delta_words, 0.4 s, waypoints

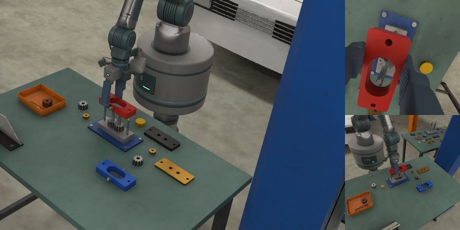R -79 1033 1590, 0 100 -2, 64 2 77, 55. Base. Camera 1170, 7 56 83, 99 -12 0

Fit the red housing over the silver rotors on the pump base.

R down 9 near 1 tipaway 0 close 10 B500500500
